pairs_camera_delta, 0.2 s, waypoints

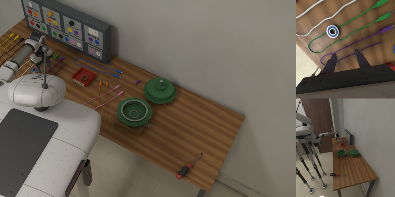R -585 -169 2008, -8 62 78, 68 -54 49, 56. Base. Camera 1569, 8 -62 -78

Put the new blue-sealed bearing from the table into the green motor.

position x=-27 y=-9 z=+5 | base forward=+0 left=+0 turn_left=+0.0
